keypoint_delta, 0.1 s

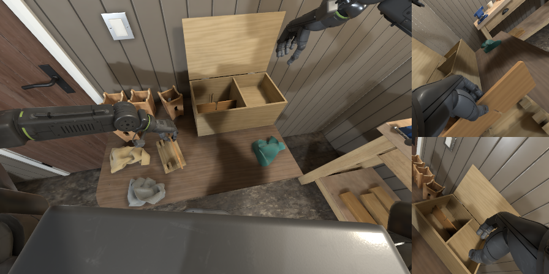R 230 210 409, 0 100 0, -35 0 94, 30, tips 13 18 104, 17 61 105, 4 61 105, -11 61 102, -23 63 92. L -145 488 301, 0 100 1, -91 0 -42, 1, tips 13 -32 104, 20 -45 105, 5 -45 105, -9 -34 48, -18 -34 43. Base. Head 3 57. Camera 611, 0 84 54, 100 0 0

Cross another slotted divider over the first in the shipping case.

R500500500498500504502500496t500500500m500500500r500500500l499500500 L501477502505500501497500498t502484494i498509496m499508496r500500500l500500500 B500500500
